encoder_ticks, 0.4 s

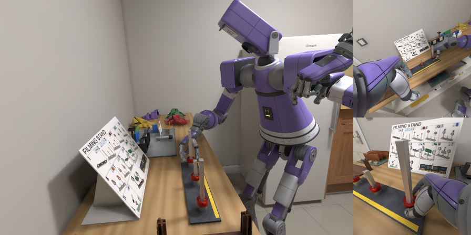R joints 17 35 -19 126 20 -56 64, 433 -117 851, 15 57 -81, 97 -26 0, 28, tips 14 17 124, 15 76 125, 6 44 67, -10 41 60. L joints 17 65 60 135 117 -105 19, 259 294 1163, -13 -22 -97, -86 50 0, 29, tips 15 -16 124, 15 -78 125, 7 -43 74, -10 -40 66. Torso joints 452. Base. Camera 858 626 1283, -43 -87 -25, -89 46 -6
2246,2443,1829,3481,2277,1413,2779,28,14,17,124,15,76,125,6,44,67,-10,41,60,2247,2792,2728,3583,3380,857,2260,29,15,-16,124,15,-78,125,7,-43,74,-10,-40,66,452,0,0,2048

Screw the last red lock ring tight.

2476,2619,1667,3296,2860,1530,2280,27,15,17,124,15,75,125,6,44,73,-10,40,65,2248,2792,2730,3582,3381,855,2260,29,14,-15,124,15,-78,125,7,-43,74,-10,-40,65,451,0,0,2048
